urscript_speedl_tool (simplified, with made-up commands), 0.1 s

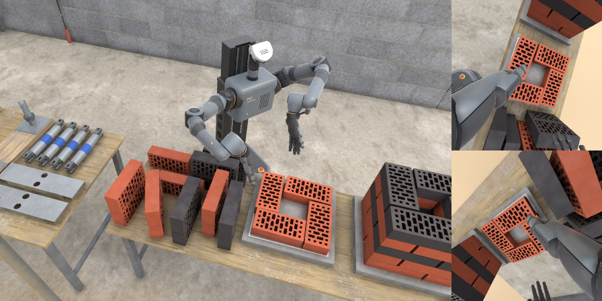R 228 1056 903, 96 27 2, -27 96 -2, 28, tips 58 103 74, 33 142 97, 6 153 101, -22 145 97. L 343 1065 1069, -51 46 -72, -56 -82 -13, 27, tips 58 -103 74, 33 -140 100, 6 -153 102, -22 -144 97. Base. Camera 1455, 3 72 69, 100 -5 0

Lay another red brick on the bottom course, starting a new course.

right: speedl(in_tool([0.059, 0.048, -0.065, 0.16, 0.15, -0.02]), a=5)
right: rq_move(181)
right: set_thumb([0.000, 0.000, 0.000])
right: set_index([0.000, 0.000, 0.000])
right: set_middle([0.000, 0.000, 0.000])
right: set_ring([0.000, 0.000, 0.000])
left: speedl(in_tool([0.020, -0.038, 0.030, -0.08, -0.19, 0.23]), a=5)
left: rq_move(183)
left: set_thumb([0.000, 0.000, 0.000])
left: set_index([0.000, 0.000, 0.000])
left: set_middle([0.000, 0.000, 0.000])
left: set_ring([0.000, 0.000, 0.000])
set_base([0.000, 0.000, 0.00])
